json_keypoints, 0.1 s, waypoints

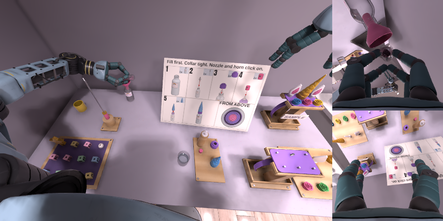R 527 -233 363, 0 0 -100, 0 100 0, 112, tips 19 -66 131, 19 66 131, -19 66 131, -19 -66 131. L 555 350 174, 39 -84 -38, 84 15 53, 20, tips 19 16 131, 19 -20 131, -19 -7 127, -19 7 127. Base. Head 17 52. Camera 126 23 559, 59 18 -79, 29 -96 0
{"right": {"points": [526.9, -233.0, 483.3, 526.7, -299.0, 363.4, 526.7, -167.3, 363.2], "thumb": [18.6, -65.9, 131.2], "index": [18.6, 65.7, 131.2], "middle": [-18.6, 65.7, 131.2], "ring": [-18.6, -65.7, 131.2]}, "left": {"points": [507.7, 450.7, 219.3, 571.5, 353.1, 184.7, 537.8, 346.9, 163.5], "thumb": [18.6, 16.1, 130.9], "index": [18.6, -20.4, 131.1], "middle": [-18.6, -7.0, 126.9], "ring": [-18.6, 7.1, 126.8]}, "base": [0.0, 0.0, 0.000], "head": [0.295, 0.905]}

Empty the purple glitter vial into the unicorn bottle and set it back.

{"right": {"points": [526.9, -233.1, 483.2, 526.7, -299.0, 363.3, 526.8, -167.3, 363.2]}, "left": {"points": [508.4, 466.5, 197.3, 566.5, 361.7, 182.4, 544.7, 354.8, 169.6], "thumb": [18.6, 6.5, 128.0], "index": [18.6, -6.1, 125.9], "middle": [-18.6, -5.1, 126.0], "ring": [-18.6, 5.2, 126.0]}, "base": [-0.1, -0.1, 0.000], "head": [0.281, 0.891]}
